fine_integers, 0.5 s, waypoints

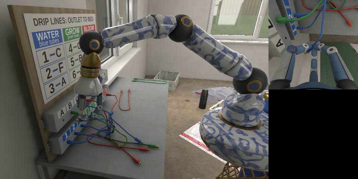R 680 -4 199, 16 8 -98, -62 79 -4, 5, tips 0 -14 146, 5 6 144, -6 7 144. Base. Camera 608 530 529, -16 -90 -40, -98 18 0
68040,-378,19889,-9724,28019,333,458,0,-1353,14644,529,641,14443,-572,699,14432,0,0,0

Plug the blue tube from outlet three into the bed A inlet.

69883,-1474,18243,-4219,29670,67,1100,0,810,13370,-1463,-860,12749,1317,-810,12835,2,2,1
